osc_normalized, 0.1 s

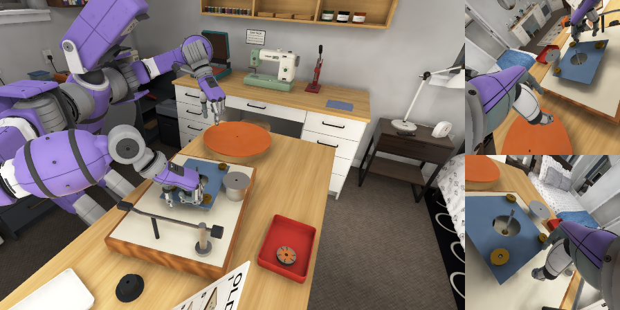R 525 -244 966, 0 0 -100, 91 42 0, 32, tips 15 14 124, 14 78 125, 6 44 74, -10 40 66. L 486 79 1052, 0 0 -100, -82 57 0, 32, tips 16 -14 124, 15 -79 126, 6 -44 74, -10 -40 66. Base. Camera 741 -649 1423, -19 80 -56, 97 25 3

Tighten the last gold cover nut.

[-0.006, 0.108, 0.000, 0.000, 0.000, 0.000, 0.35, 0.000, 0.000, 0.000, 0.003, 0.012, 0.000, 0.000, 0.000, 0.000, 0.000, 0.000, 0.000, 0.000, 0.000, 0.000, 0.000, 0.000, 0.000, 0.32, 0.000, 0.000, 0.000, 0.000, 0.000, 0.000, 0.000, 0.000, 0.000, 0.000, 0.000, 0.000, 0.000, 0.000, 0.000]
